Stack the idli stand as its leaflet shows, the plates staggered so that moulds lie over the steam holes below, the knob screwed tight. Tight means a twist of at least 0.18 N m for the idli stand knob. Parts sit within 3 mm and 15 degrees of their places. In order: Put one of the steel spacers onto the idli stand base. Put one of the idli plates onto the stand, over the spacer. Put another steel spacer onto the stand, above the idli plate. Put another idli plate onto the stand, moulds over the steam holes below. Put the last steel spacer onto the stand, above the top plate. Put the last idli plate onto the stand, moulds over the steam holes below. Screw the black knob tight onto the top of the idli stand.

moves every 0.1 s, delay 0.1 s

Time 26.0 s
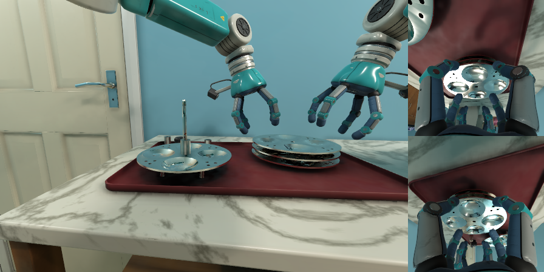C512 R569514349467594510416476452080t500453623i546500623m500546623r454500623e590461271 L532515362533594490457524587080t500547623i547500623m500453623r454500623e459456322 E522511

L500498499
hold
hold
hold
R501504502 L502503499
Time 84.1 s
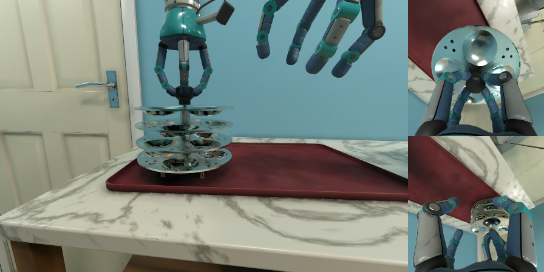C511 R530488313478593530404474511080t500454623i547500623m500547623r454500623e590419246 L489496339500600501503501400026t500519622i520500623m500480622r481500623e419447322 E522511

L500504499499558501500e501508503
L500504499500558500500e499506502
L500504498500553500500
L500504498500535501500
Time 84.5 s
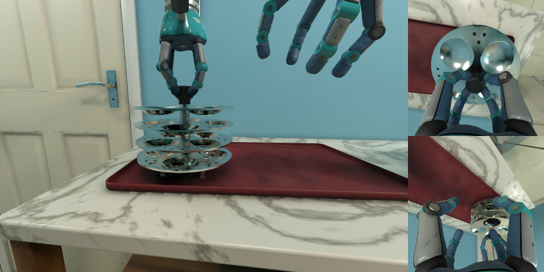C511 R530488313478593530404474511080t500454623i547500623m500547623r454500623e590419246 L489496339501600501428501431026t500519622i520500623m500480622r481500623e419450323 E522511

hold
hold
L500504498499501500500
hold
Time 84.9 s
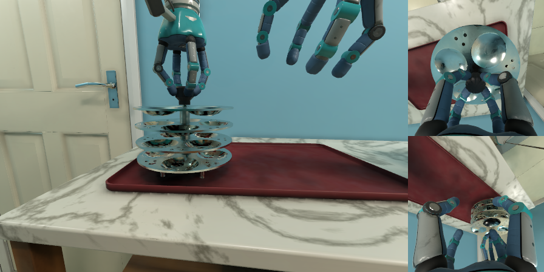C511 R530488313478593530404474511080t500454623i547500623m500547623r454500623e590419246 L489496339500600501411500455026t500519622i520500622m500480622r481500623e419451323 E522511

Li457499464r542499463
Lt500476485i465499476m500535476r535499475
L500502498t500491496i486499494m500514494r514499494
L500501498t500501500i501500500m500499500r499500500
L500500498t500502500i502500500m500498500r499500500
L500500498500498500500t500503500i503500500m500498500r498500500
L500498499500486500500t500503500i503500500m500497500r497500500
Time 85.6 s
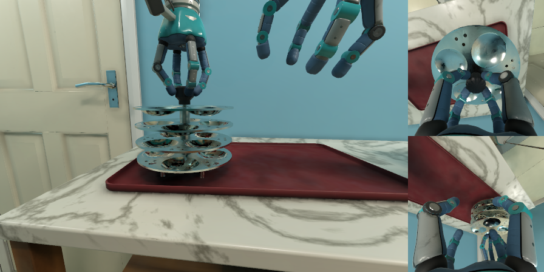C512 R530488313478593530404474511080t500454623i547500623m500547623r454500623e590419246 L489496339500600500410500456032t500522623i523500623m500477623r478500623e419451323 E522511

L500496499500472500500t500505500i505500500m500495500r494500499
L500496499500457500500
L500498499500448500500r496500500e501491497
L500498499500443500500
